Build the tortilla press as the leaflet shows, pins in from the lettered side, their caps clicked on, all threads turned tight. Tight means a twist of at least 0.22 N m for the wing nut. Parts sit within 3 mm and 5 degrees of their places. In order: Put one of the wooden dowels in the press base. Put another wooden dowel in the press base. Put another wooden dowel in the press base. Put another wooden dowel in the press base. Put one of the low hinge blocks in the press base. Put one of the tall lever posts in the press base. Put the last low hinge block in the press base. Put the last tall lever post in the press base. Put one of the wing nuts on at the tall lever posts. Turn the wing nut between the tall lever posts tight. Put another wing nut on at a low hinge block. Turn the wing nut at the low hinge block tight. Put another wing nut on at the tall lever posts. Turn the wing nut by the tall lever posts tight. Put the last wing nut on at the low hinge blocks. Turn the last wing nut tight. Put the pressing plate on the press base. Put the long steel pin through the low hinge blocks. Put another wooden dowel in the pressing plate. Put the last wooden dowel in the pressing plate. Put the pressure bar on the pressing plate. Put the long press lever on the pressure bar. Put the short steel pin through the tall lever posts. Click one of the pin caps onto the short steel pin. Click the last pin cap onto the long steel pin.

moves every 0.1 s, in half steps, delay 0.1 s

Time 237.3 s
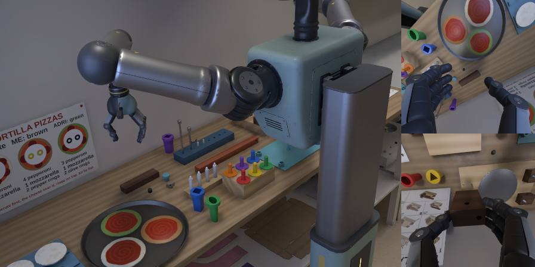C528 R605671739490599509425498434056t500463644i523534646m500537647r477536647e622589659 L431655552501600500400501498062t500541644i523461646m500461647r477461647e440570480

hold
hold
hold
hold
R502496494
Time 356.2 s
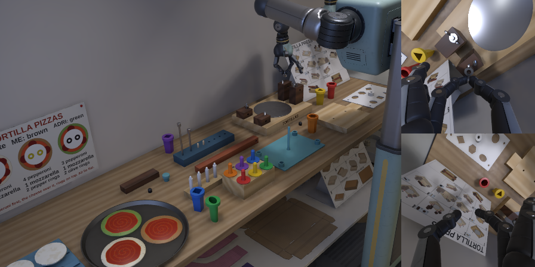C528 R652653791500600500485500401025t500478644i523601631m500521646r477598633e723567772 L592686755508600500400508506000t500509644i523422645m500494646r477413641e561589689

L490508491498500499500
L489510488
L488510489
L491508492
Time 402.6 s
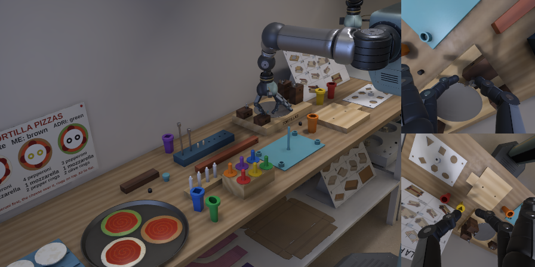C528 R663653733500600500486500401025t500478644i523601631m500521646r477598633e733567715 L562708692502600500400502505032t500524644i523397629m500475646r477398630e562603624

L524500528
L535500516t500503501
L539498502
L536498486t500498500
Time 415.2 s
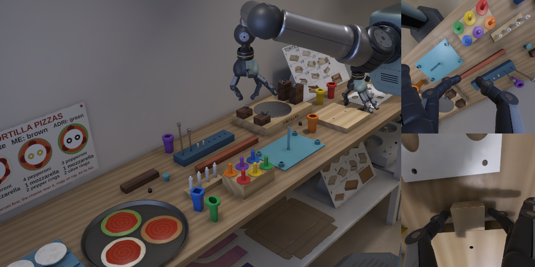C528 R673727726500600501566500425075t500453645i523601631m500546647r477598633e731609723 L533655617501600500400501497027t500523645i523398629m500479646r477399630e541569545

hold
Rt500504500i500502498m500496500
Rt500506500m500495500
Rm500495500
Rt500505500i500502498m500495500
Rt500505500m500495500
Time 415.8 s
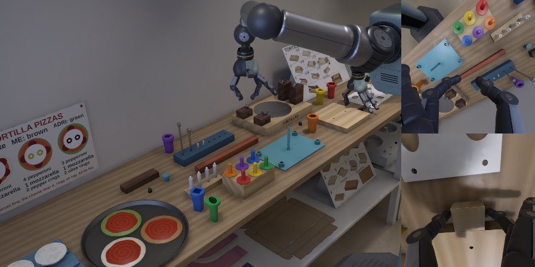C528 R673727726500600501566500425065t500458645i523601631m500540647r477598633e732609723 L533655617500600500400500497027t500523645i523398629m500479646r477399630e541569545

Rt500505500m500495500
Rt500505500m500495500
Rt500505500m500495500
Ri500502498m500493499
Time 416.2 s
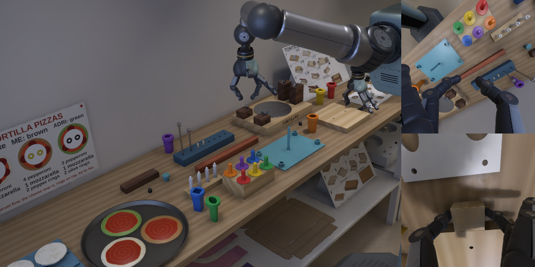C528 R673727726500600501566500425057t500462645i523600631m500537647r477598633e732609723 L533655617501600500400501497027t500523645i523398629m500479646r477399630e541569545

Rt500515498i500499500m500477495r500502498
Rt500525493i500497503m500462487r500499501
Rt500528492i500495504m500458484r500496503
R500498500500494500500t500530491i500495504m500457483r500495503
R498498503500484500500t500529491i500494504r500495504
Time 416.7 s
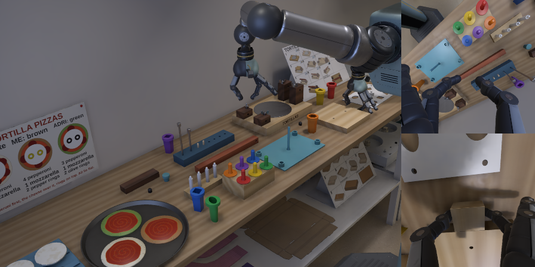C528 R673727726500600500566500425053t500464645i523595636m500535646r477594636e731609723 L533655617501600500400501497027t500523645i523398629m500479646r477399630e541569545

R493498507500476500500r500493504
R487498513500466500500i500496503r500493504
R478496514499462502500i500495503
R474494514498460499500r500494503
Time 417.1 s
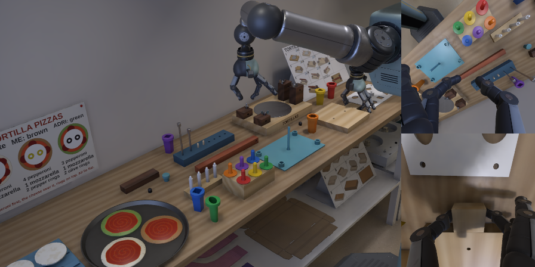C528 R670727729499600501579501439052t500465644i523590639m500535646r477586641e729608723 L533655617500600500400500497027t500523645i523398629m500479646r477399630e541569545

R471494511499460497500i500498501r500494503
R470496509499460497500i500498501r500494503
R469496506498460499500i500497501r500495502
R468496505498460499500e449494507
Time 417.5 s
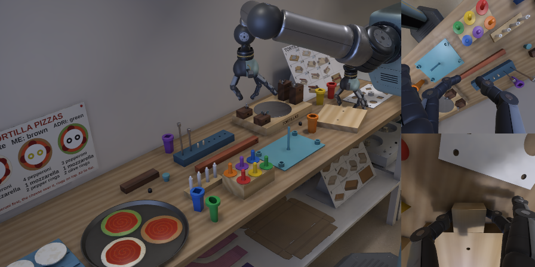C528 R664727732499600501593501463052t500465644i523585642m500535646r477580644e722608725 L533655617501600500400501497027t500523645i523398629m500479646r477399630e541569545

R467496502499460497500i500497502
R467496499499460497500i500495502
R466496494499460497500
R464494493501460498500i500498501e463508501
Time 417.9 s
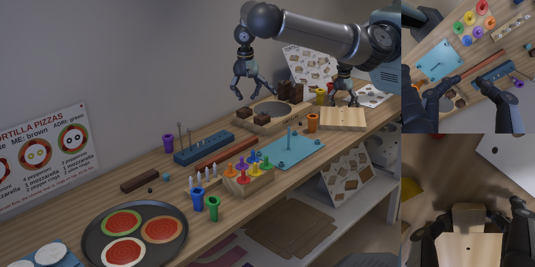C528 R656727733499600500600501490052t500465644i523580644m500535646r477577645e713607725 L533655617500600500400500497027t500523645i523398629m500479646r477399630e541569545

R465494491501460498500t500527492i500499500e458512501
R468496486499458497500e454506500
R467496485499458497500
R469498481499460497500
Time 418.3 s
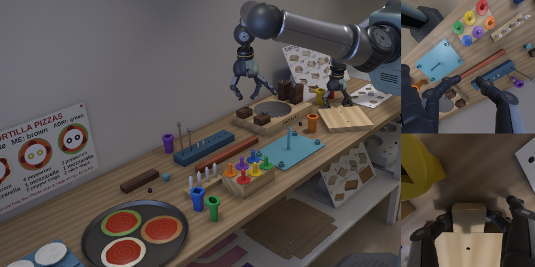C528 R648727731499600500598502519052t500465644i523578645m500535646r477577645e706608725 L533655617500600500400500497027t500523645i523398629m500479646r477399630e541569545

R469496479501462498500
R471496475502462497500
R473496472502460497500
R475496469501460498500
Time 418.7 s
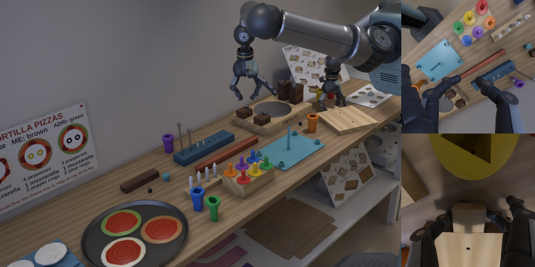C528 R640727726499600499589501545052t500465644i523578645m500535646r477577645e699608725 L533655617501600500400501497027t500523645i523398629m500479646r477399630e541569545

R480496469501464498500
R487496472502470497500
R493496478502478497500
R502496487501488498500
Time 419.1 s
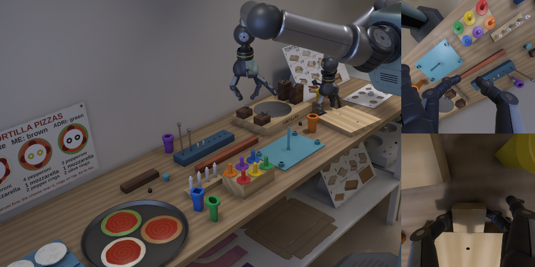C528 R636727720499600499577501564052t500465644i523578645m500535646r477577645e695607724 L533655617501600500400501497027t500523645i523398629m500479646r477399630e541569545

R504496493501494498500
R505496496
hold
R502496497
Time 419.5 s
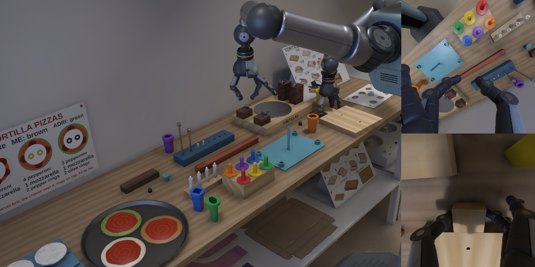C528 R636727719499600499575501567052t500465644i523578645m500535646r477577645e695607724 L533655617501600500400501497027t500523645i523398629m500479646r477399630e541569545

hold
hold
hold
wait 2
R503496499
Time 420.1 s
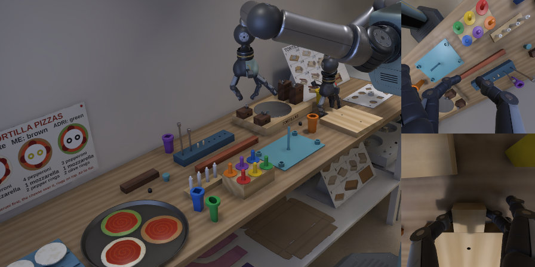C528 R636727719499600499574501567052t500465644i523578645m500535646r477577645e695607724 L533655617501600500400501497027t500523645i523398629m500479646r477399630e541569545

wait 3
Rt500514497m500477494
Rt500499500m500499500
Rm500501500
hold
Rt500499500m500499500
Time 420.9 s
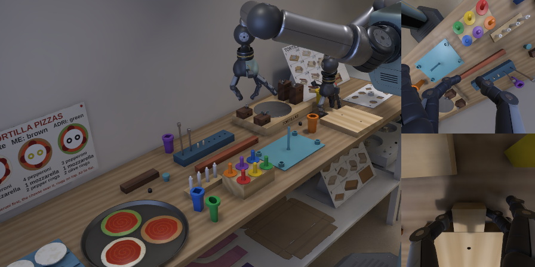C528 R636727719499600499574501567057t500463644i523578645m500538647r477577645e695607724 L533655617501600500400501497027t500523645i523398629m500479646r477399630e541569545

Rm500499500
Rt500495500i500502499m500503500r500502499
Rt500490500i500512494m500507499r500512494
Rt500489500i500514492m500509499r500517491
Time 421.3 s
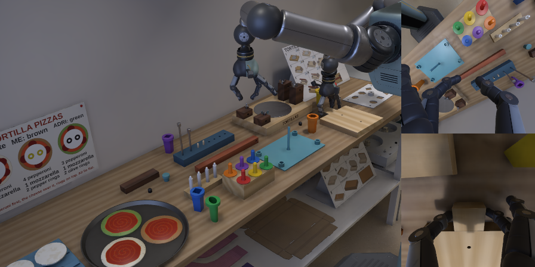C528 R636727719500600500574500567061t500461644i523579644m500540647r477578645e694607724 L533655617501600500400501497027t500523645i523398629m500479646r477399630e541569545

Rt500493501i500517490m500506500r500514492
R503488499i500514490m500502500r500513491
R503472499i500510492r500510492
R503462499
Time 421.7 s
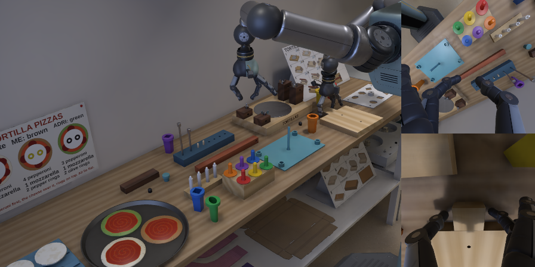C528 R636725719500600500574500567077t500452645i523599633m500547647r477597634e695605725 L533655617501600500400501497027t500523645i523398629m500479646r477399630e541569545

R501462498
R501472498r500502498
R501482498
R503490499i500504496
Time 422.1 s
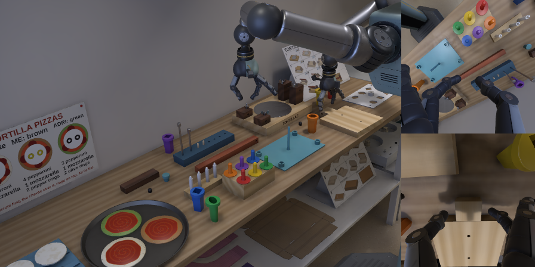C528 R636718719500600500574500567077t500452645i523597634m500546646r477602629e697602725 L533655617501600500400501497027t500523645i523398629m500479646r477399630e541569545

hold
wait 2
Ri500504497
hold
R501500498
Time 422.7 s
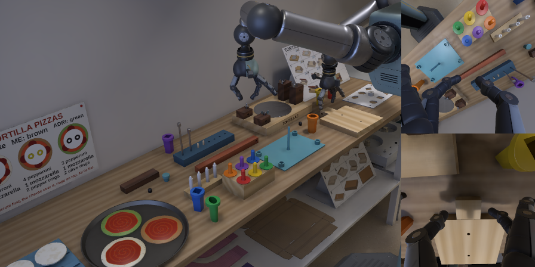C528 R636718719500600500574500567077t500452645i523598633m500546646r477602629e697601725 L533655617501600500400501497027t500523645i523398629m500479646r477399630e541569545

Ri500504496
R503500499
Ri500504497
Ri500503498
Ri500503497
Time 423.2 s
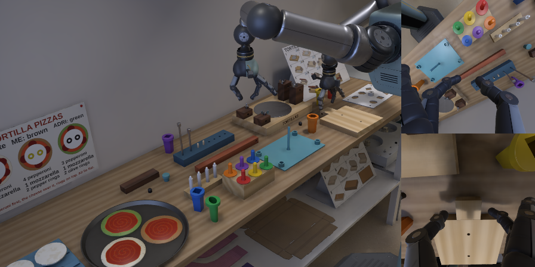C528 R636718719500600500574500567077t500452645i523602630m500546646r477602629e697602725 L533655617501600500400501497027t500523645i523398629m500479646r477399630e541569545

Lt500507503i500503503m500493502r500502502
Ri500502498 Lt500522505i500512509m500476504r500509507
Lt500542503i500522515m500463503r500519513
Lt500543499i500524514m500456498r500524514
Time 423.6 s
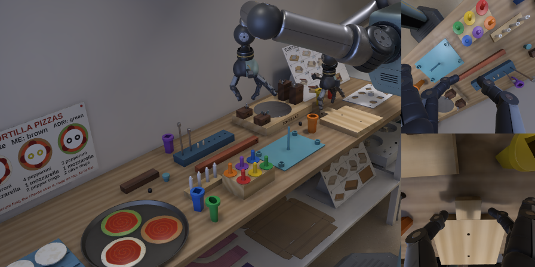C528 R636718719500600500574500567077t500452645i523600631m500546646r477602629e697602725 L533655617501600500400501497052t500534649i523405635m500465650r477404635e541569545

Lt500535495i500518509r500519509
Lt500519495m500482496
Lt500510497
hold
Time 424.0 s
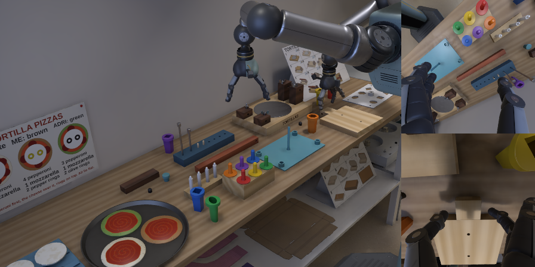C528 R636718719500600500574500567077t500452645i523601631m500546646r477602629e697602725 L533655617501600500400501497126t500572646i523426646m500427647r477426646e541569545

hold
Rt500496501i500499501m500504501r500496503
Rt500487502i500492507m500513502r500487510
Rt500479501i500481512m500520501r500478514
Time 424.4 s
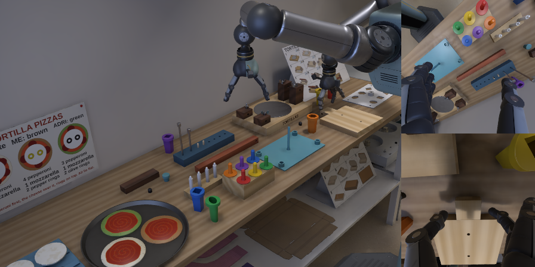C528 R636718719500600500574500567086t500448646i523599633m500551648r477598633e697602725 L533655617501600500400501497126t500576645i523426646m500426647r477426646e541569545

Rt500477499i500476514m500519500r500476514
Ri500481509m500512499
Rm500509498
Rt500496499m500505499
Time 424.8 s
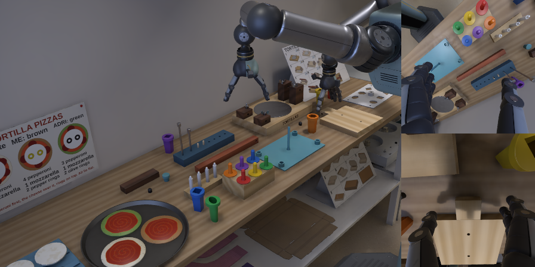C528 R636718719500600500574500567126t500426646i523575646m500571647r477575646e697602725 L533655617501600500400501497126t500576645i523426646m500426647r477426646e541569545

hold
B499499500
B495491500
B489478499
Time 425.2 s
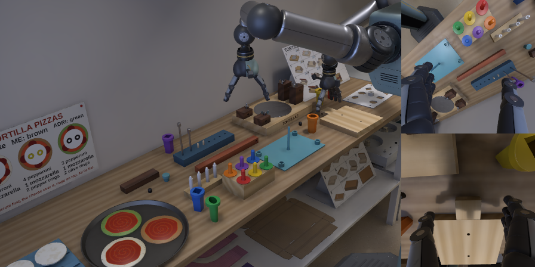C528 R637718719500600500574500567126t500424645i523574646m500574647r477574646e698602725 L533656617501600500400501497126t500576645i523426646m500426647r477426646e543569545

B482465499
B479459499
B480461499
B485472499
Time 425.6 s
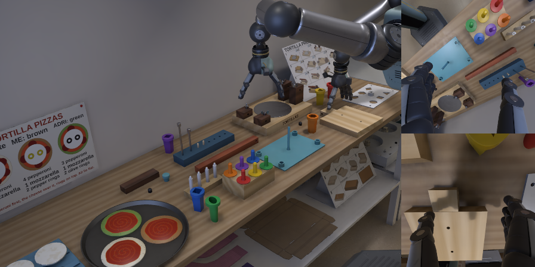C528 R660718725499600500574501567126t500424645i523574646m500574647r477574646e717602730 L556654623500600500400500498126t500576645i523426646m500426647r477426646e560569550

B493487500
hold
hold
hold
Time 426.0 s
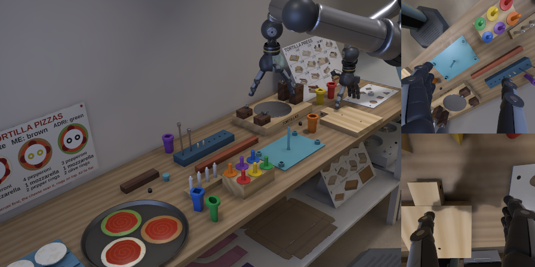C528 R657718724500600500574500567126t500424645i523574646m500574647r477574646e719602730 L553656622501600500400501497126t500576645i523426646m500426647r477426646e564570551

hold
hold
hold
hold
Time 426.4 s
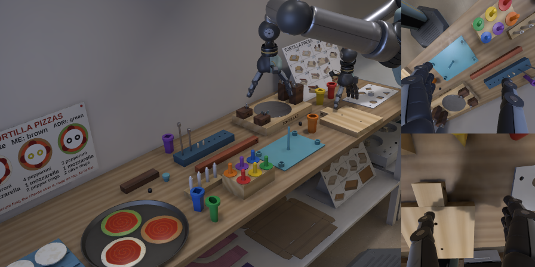C528 R660718725500600500574500567126t500424645i523574646m500574647r477574646e720602731 L556655623500600500400500498126t500576645i523426646m500426647r477426646e563569551

hold
hold
R501490496501512498500t500502500i500498500m500498500r500498500 L514488507t500498500i500502500m500501500r500502500
R506482494501526498500t500505500i500494500m500495500r500495500 L535480519500506500500t500495500i500506500m500505500r500506500
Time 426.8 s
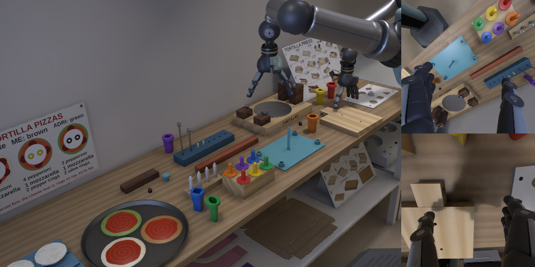C528 R659717725501600500577500564126t500425645i523573646m500574647r477574647e720601731 L556655624501600500400501497126t500576645i523427646m500426647r477427646e564569552

R508482491503544499500t500508500i500491500m500492500r500492500 L559494535499526504500t500492499i500508500m500508499r500508500
R509488490502556497500t500510500i500490500m500490500r500490500 L575516546502548508500t500490499i500510500m500510499r500510500
R508492488502560497500t500510500i500490500m500490500r500490500 L577530550502560508500t500490499i500510500m500510500r500510500e500486560
R506494487502562497500t500508500i500490500m500490500r500490500 L576536549503564507500t500492500i500511500m500510500r500511500e503488567
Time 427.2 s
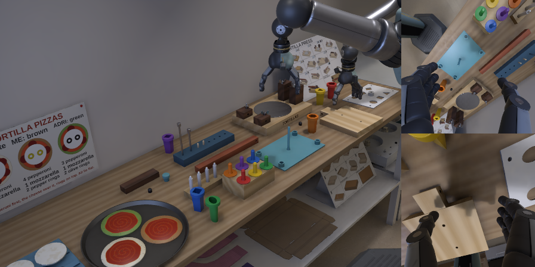C528 R660714723503600501595497531109t500435646i523561647m500562647r477562647e720602731 L570657633496600501404496528109t500565645i523439647m500438646r477439647e564566561

R507496486501562496500t500507499i500495500m500491499r500496499 L574538548504562508500t500493500i500511500m500511500r500511500
R507494483501562496500t500506499i500495500m500496500r500496500 L575538546506562506500t500493500i500511500m500511500r500511500
R508494481501562496500t500503500i500499500m500501500r500499500 L575538546506562506500t500493500i500511500m500511500r500511500
R508496484499562494500t500503501i500494500m500497500r500494500 L575538546507560504500t500493499i500505500m500505500r500505500
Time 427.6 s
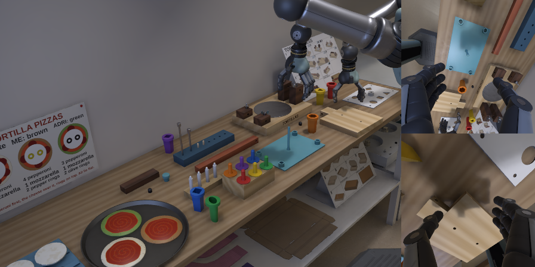C528 R662714719506600499599494484095t500442645i523555646m500555647r477556647e720605731 L586666644493600506428490569088t500557645i523452647m500451647r477452647e564565576

R507496486499562494500t500498500i500498500m500499500r500499500 L572538547507560504500t500492499i500505500m500505500r500505500e509508569
R507496486498562496500t500501499m500498500r500498500 L571540545509562504500t500491500m500504500e513510569
R508496484498564496500t500502499i500499500m500499500r500498500 L571540545509562504500t500499500i500502500m500502500r500502500
R508496484498564496500t500513500i500494500m500493500r500492500 L572542544508562503500t500490500i500508500m500507500r500507500
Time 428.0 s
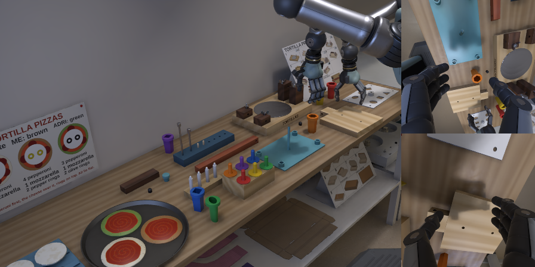C528 R663713717509599494580489441093t500443645i523552646m500554647r477553647e722607731 L601675654494599515467484593076t500549645i523456647m500456647r477456647e567567591

R507498483497562498500t500501500i500501500m500499500r500499500e512508501 L571542545509560501500t500499500i500501500m500501500r500501500
R507498483497562498500t500500499i500502500m500501500r500502500 L571542545510562500500t500496500
R507496486497562498500t500497500 L567542543510560500500
R508496484497562498500r500502500 L567546543510562500500m500499500
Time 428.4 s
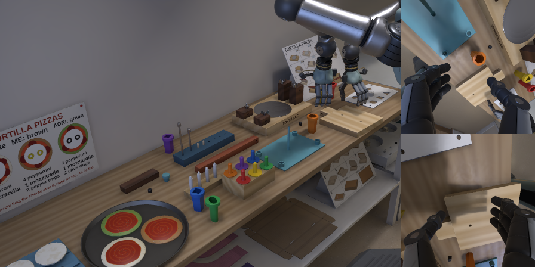C528 R664713713506599488545486412089t500446645i523552647m500552647r477552647e726609731 L617685665503598522512478597071t500546645i523458647m500457647r477458647e570575604

R510498482496562499500 L566546545508562498500e519536554
R507498483496562499500 L565548544509560497500e523538555
R508498484496562499500 L564552541508560496500
R508498484494562501500 L560556540508562496500
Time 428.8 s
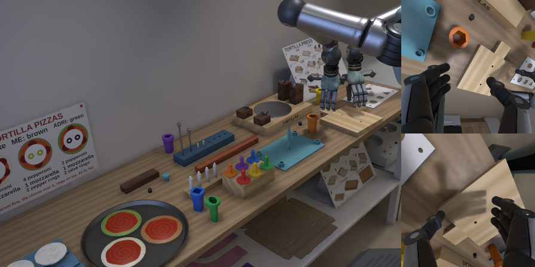C528 R666712710499598482494482402090t500445645i523553646m500553647r477553647e733612731 L633697676517596522558472577071t500545645i523457647m500457647r477458647e575583617

R510498482494562501500 L551564535508554496500
R508498481496562502500 L543572529505542496500
R508500481496562502500 L526564515504524498500
R507500483496562502500e538508494 L509550504e508548510
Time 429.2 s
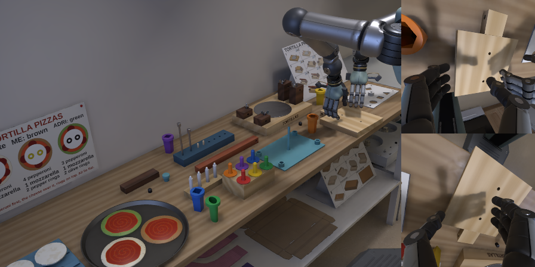C528 R668713707490598481455479413090t500445645i523553646m500553647r477553647e742615730 L641710681525595519575468559071t500545645i523457647m500457647r477458647e580595626

R507500483496560502500e538506494 L499530497e497540498
R506502480498556503500e533506494 L499514494e493530496
R506506485498540503500 L499504497
R504510491499520502500
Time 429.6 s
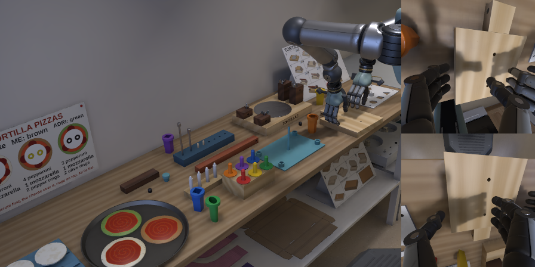C528 R669713704482597484426476437090t500445645i523553646m500553647r477553647e749616728 L641715681525595520575468558071t500545645i523457647m500457647r477458647e579601625

R503510495500508500500 L499500497
R501506496 L499500497
hold
R498500496
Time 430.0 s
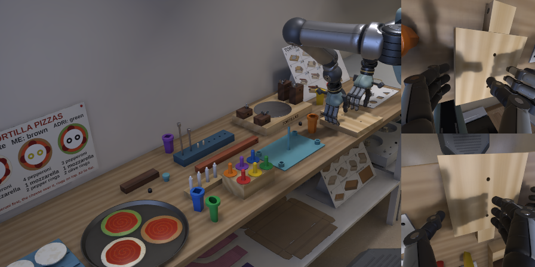C528 R669715704481597485424476440090t500445645i523553646m500553647r477553647e750617728 L641715682525595520575468558071t500545645i523457647m500457647r477458647e579601625

hold
hold
R501498498
hold
hold
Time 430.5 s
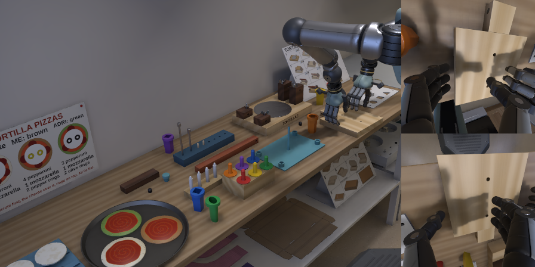C528 R669715704481597485424476440090t500445645i523553646m500553647r477553647e750617728 L641715681525595520575468558071t500545645i523457647m500457647r477458647e579601625

hold
hold
L501498498
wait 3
R501508498 L506506499
R502518497500502500500 L509512501
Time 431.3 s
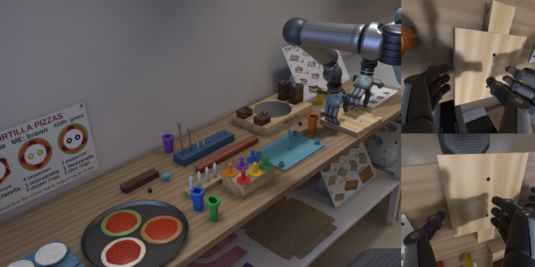C528 R669715704481597485424476440090t500445645i523553646m500553647r477553647e750617728 L641715682525595520575468558071t500545645i523457647m500457647r477458647e580601626

R502524497 L509516501500498500500
R501524498 L503518499
R499522497 L499518497
R499522497 L499518497
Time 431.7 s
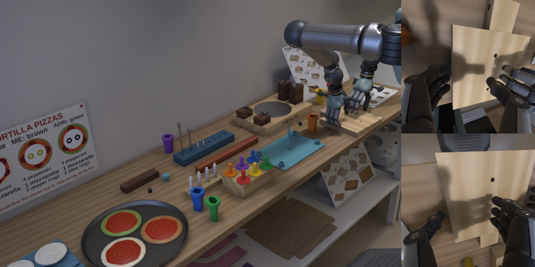C528 R669721704481597485423476441090t500445645i523553646m500553647r477553647e749620727 L643720682525595520574468559071t500545645i523457647m500457647r477458647e581604627

R499516497 L501518496
R499508497 L499518497
R499502497 L499512497
R499500497 L501506498
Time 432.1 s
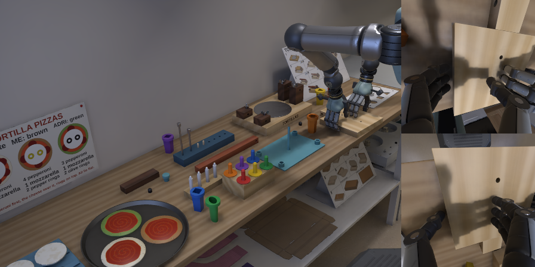C528 R669724704481597485423476441090t500445645i523553646m500553647r477553647e749621727 L643723682525595520574468559071t500545645i523457647m500457647r477458647e582607627

L501502498
hold
hold
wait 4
R497500493 L503500499
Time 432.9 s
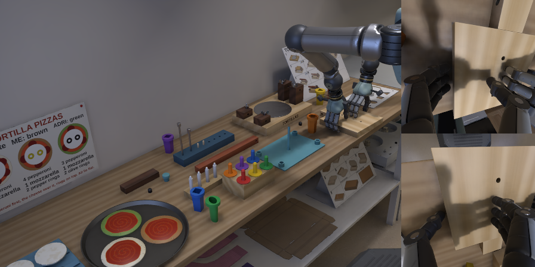C528 R669724704481597485423476441090t500445645i523553646m500553647r477553647e749621727 L643724683525595520574468559071t500545645i523457647m500457647r477458647e582608627

R492500490 L506500502
R490498491 L508498503
R491498492 L506498502
R491498492 L506498502
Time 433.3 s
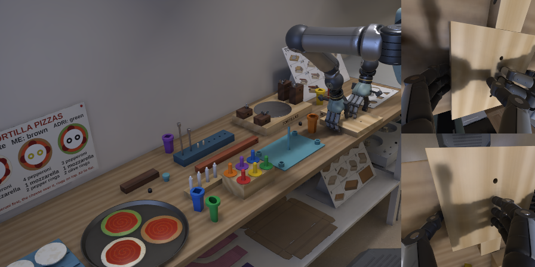C528 R668724702481597485423476441091t500444645i523553646m500553647r477553647e747622727 L644724683525595520574468559071t500545645i523457647m500457647r477457647e583608628

R491498489501498503500t500502500 L508498503
L509498504m500501500
R494498494t500506500 L509498504501502498500
Rt500507501 Li500503500m500503500r500503500
